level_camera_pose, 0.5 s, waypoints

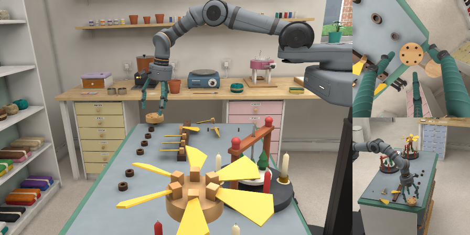R -103 351 1123, -17 99 1, -98 -17 12, 96. Base. Camera 1256, -1 33 94, 100 4 0
R474588531483599501402483512096 B500500500

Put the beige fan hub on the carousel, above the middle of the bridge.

R472598531
